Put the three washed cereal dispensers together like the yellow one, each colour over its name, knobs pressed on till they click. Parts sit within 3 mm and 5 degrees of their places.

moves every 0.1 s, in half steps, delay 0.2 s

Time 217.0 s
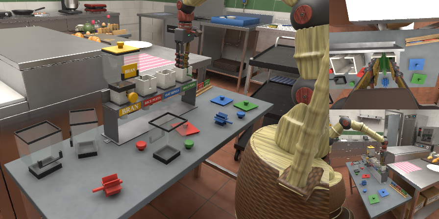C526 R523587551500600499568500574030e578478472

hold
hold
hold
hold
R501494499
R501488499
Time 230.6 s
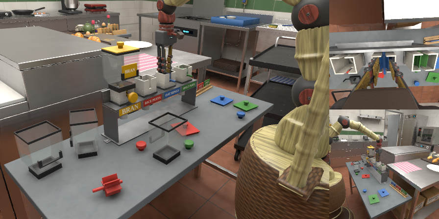C526 R502586528501600499568500573030e571476462

hold
hold
hold
hold
R503494500
R503488500
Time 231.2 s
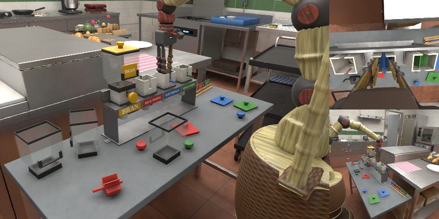C526 R502586528501600499568500573035e571476462

R503480500
R504472499
R504472499
R503474500
R501482501
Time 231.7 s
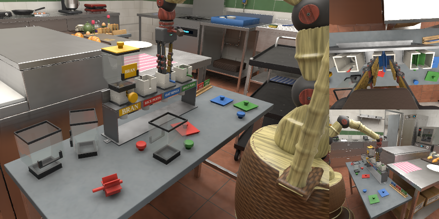C526 R502582528501600500568500573035e572475461

hold
hold
hold
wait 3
R506494489500504500500
R508490473500508500500
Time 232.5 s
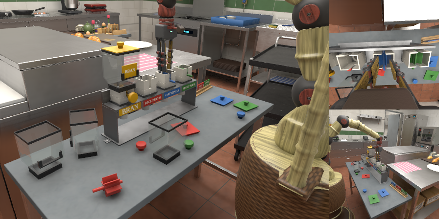C526 R502580528501600499568500573035e573475461

R514482448500518500500
R517478425500526500500
R516474407501534501500
R512474394500538500518
R502478390500540500500
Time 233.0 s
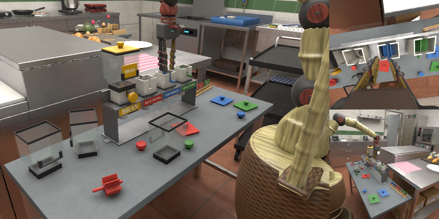C526 R505577514501600500580499560035e579470451

R492486388499542499500
R479492389499542499500
R472494388499540499500
R469496388500540500500
R469496388499542501500
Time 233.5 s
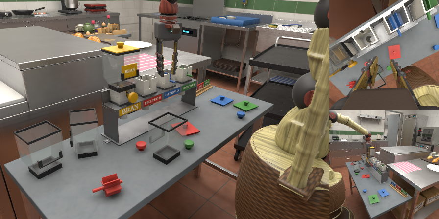C526 R501574486501600500596499529048e585465438

R469496388499542501500
R466498388499540501500
R465504389499540501500
R464510393499542501500
R463524399499542501500
